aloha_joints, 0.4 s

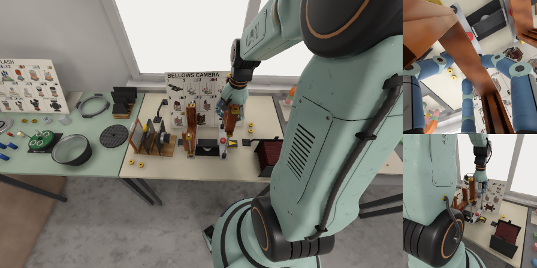R joints 20 10 120 6 47 -26, 372 -123 266, 1 5 -100, 100 3 1, 42, tips 0 -34 145, 23 13 146, -25 9 144. Torso joints 310. Base. Camera 33 177 771, 50 -26 -83, -46 -89 0
[0.352, 0.172, 2.088, 0.110, 0.813, -0.462, 0.30, 0.000, -0.034, 0.145, 0.023, 0.013, 0.146, -0.025, 0.009, 0.144, 0.310, 0.000, 0.000, 0.000]

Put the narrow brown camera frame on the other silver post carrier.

[0.352, 0.189, 2.099, 0.113, 0.784, -0.466, 0.19, 0.000, -0.030, 0.143, 0.006, 0.004, 0.138, -0.015, 0.012, 0.142, 0.310, 0.000, 0.000, 0.000]
